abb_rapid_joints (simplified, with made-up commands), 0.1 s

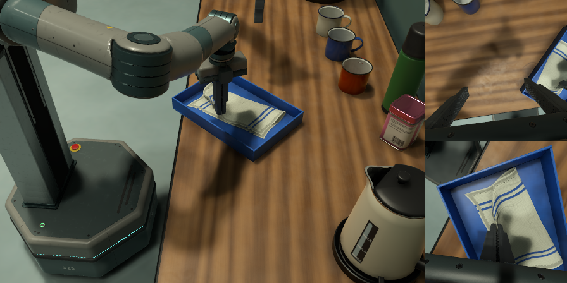R joints 92 33 -107 107 -93 74 -40, 572 -144 824, 0 0 -100, 91 41 0, 2. L joints 93 26 -82 86 92 -99 60, 665 128 996, 0 0 -100, 0 -100 0, 128. Torso joints 661. Camera 633 -1077 1624, -6 71 -70, 100 8 0
T_ROB_R: MoveAbsJ [91.8,33.0,-107.0,106.5,-93.1,74.1,-40.2], v10, fine, tool0;
T_ROB_R: g_MoveTo 2.3;
T_ROB_L: MoveAbsJ [93.2,26.3,-82.3,86.3,92.2,-99.2,60.4], v10, fine, tool0;
T_ROB_L: g_MoveTo 128.0;
Set_torso [660.6];

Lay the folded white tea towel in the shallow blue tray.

T_ROB_R: MoveAbsJ [91.8,32.9,-106.9,106.4,-93.0,74.1,-40.2], v10, fine, tool0;
T_ROB_R: g_MoveTo 0.4;
